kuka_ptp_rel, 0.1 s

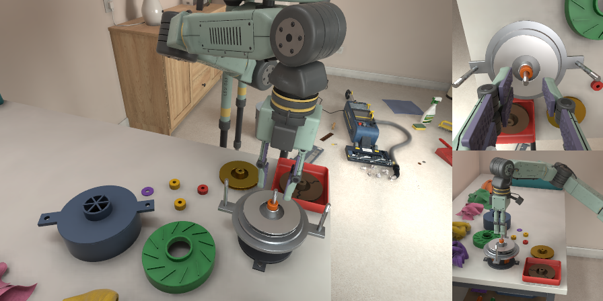R joints 28 115 -81 82 -66 101 -120, 739 161 166, 0 0 -100, -3 -100 0, 36. Torso joints 514. Base. Camera 1104 176 489, -77 -23 -59, -32 95 4

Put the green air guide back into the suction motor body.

PTP_REL {A1 0.50, A2 0.08, A3 0.07, A4 -2.52, A5 -0.51, A6 1.10, A7 -2.83}
GRIP(67.7)
